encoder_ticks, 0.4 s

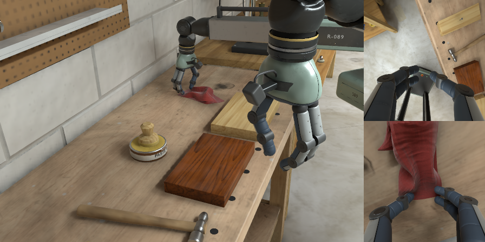R joints 49 88 265 0 -83 -72, 512 -699 21, 5 -5 -100, 92 39 3, 40, tips 0 -29 146, 12 28 146, -12 28 147. L joints 4 112 267 1 -111 105, 690 213 306, 2 -1 -100, 32 -95 2, 21, tips 0 20 145, 12 -18 146, -12 -18 146. Torso joints 664. Camera 969 612 615, -28 -84 -47, -94 34 -5
2605,3045,265,2051,1098,1232,40,0,-29,146,12,28,146,-12,28,147,2096,3322,267,2058,784,3241,21,0,20,145,12,-18,146,-12,-18,146,664

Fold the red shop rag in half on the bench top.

2605,3041,266,2051,1102,1231,40,0,-30,146,12,28,146,-12,28,147,2096,3322,267,2058,784,3241,21,0,19,145,12,-19,146,-12,-18,146,664
